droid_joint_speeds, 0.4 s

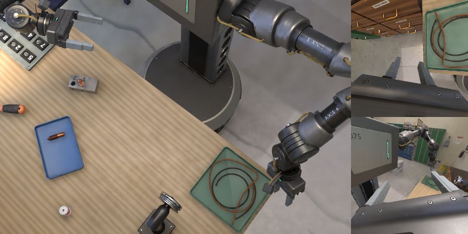R joints 58 36 -33 117 -63 46 -132, 376 -75 341, -49 86 -13, 78 50 37, 110. L joints -6 113 -22 121 -50 -18 -80, 364 632 120, 26 32 -91, -28 -88 -39, 46. Torso joints 721. Camera 691 496 1372, -24 -21 -95, -63 78 -1

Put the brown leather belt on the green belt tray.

[0.00, 0.00, 0.00, -0.01, 0.00, 0.00, -0.01, 0.00, 0.00, 0.00, 0.00, 0.01, 0.00, -0.01, 0.00, 0.58, 0.000]
